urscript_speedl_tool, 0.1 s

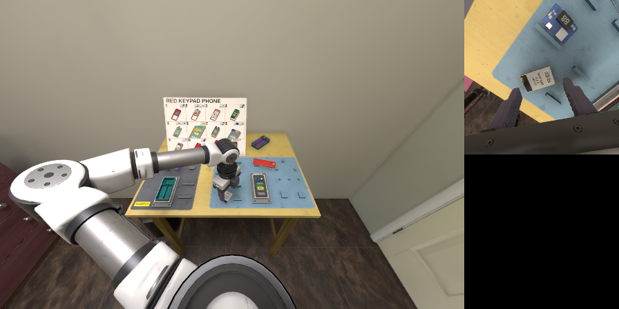R -18 545 359, 0 100 0, 59 0 81, 64. Base. Head 0 43. Camera 587, 0 68 73, 100 0 0

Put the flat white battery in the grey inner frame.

speedl(in_tool([0.008, -0.012, 0.009, 0.00, 0.01, -0.25]), a=5)
rq_move(107)
set_base([0.000, 0.000, 0.00])
set_head([0.00, 0.00])
